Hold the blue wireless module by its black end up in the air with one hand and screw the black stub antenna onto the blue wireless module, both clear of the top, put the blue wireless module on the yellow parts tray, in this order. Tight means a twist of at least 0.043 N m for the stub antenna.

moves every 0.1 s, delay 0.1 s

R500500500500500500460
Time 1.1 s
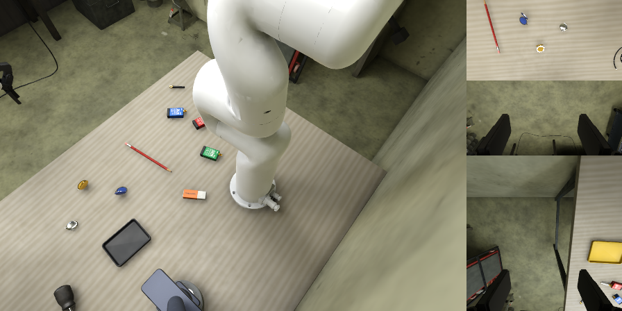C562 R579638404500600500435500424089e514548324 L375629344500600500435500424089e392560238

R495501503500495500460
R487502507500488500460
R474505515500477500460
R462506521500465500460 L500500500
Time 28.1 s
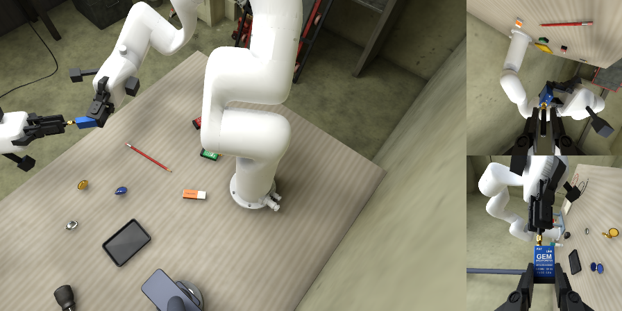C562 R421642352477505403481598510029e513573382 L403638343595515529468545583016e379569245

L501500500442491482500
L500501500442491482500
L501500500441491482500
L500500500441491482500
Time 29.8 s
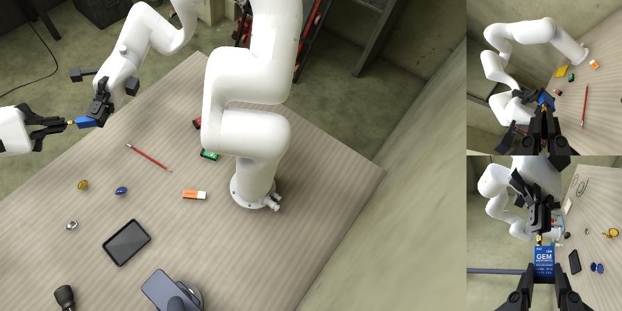C562 R421642352477505403481598510029e513573382 L403638344595515528505581441007e381569246

hold
hold
L500499500512502504500
L500499500534505510500e502499500
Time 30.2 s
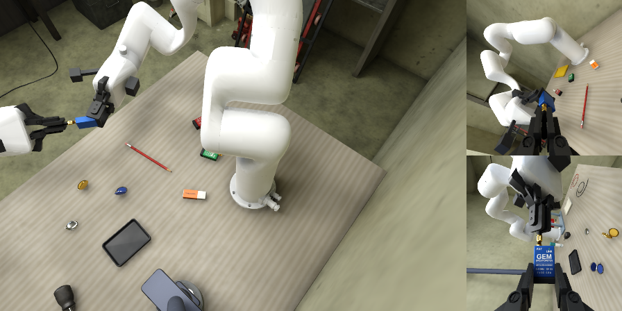C562 R421642352477505403481598510029e513573382 L403638344595515528503583445006e381569246

L500499500551508515500
L500500500558509518500
L500500500559509518500
L500500500559509518500
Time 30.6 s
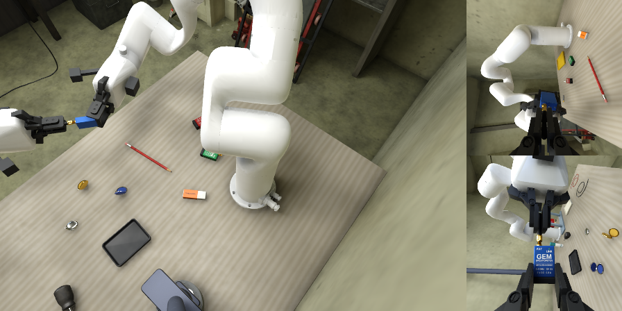C562 R421642352477505403481598510029e513573382 L404638344595515528480597516006e381569246

L500500500559509517500
L500500500559509517500
L500500500559509518500
L500499500559509518500
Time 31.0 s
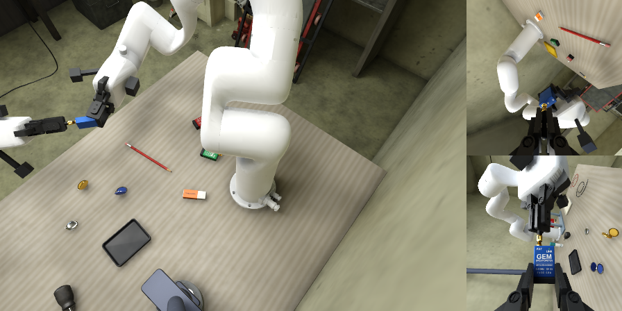C562 R421642352476505403481598510029e513573382 L403638344595515528469557576006e379569245

L500499500559509518500
L500500500559509517500
L500500500560509518500
L500500500559509518500
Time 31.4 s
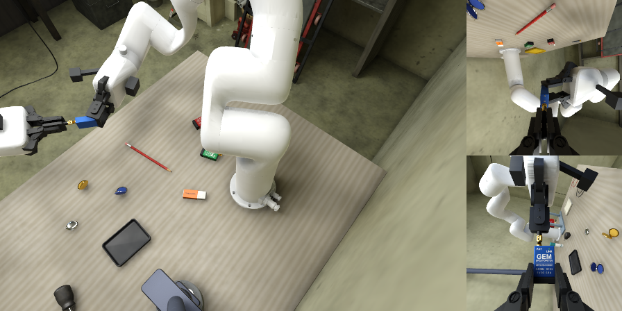C562 R421642352476505403481598510029e513573382 L404638344595515529478467592006e378569244

L500500500559509518500e500500500
L500500500559509518500
L500500500559509518500
L500500500559509518500
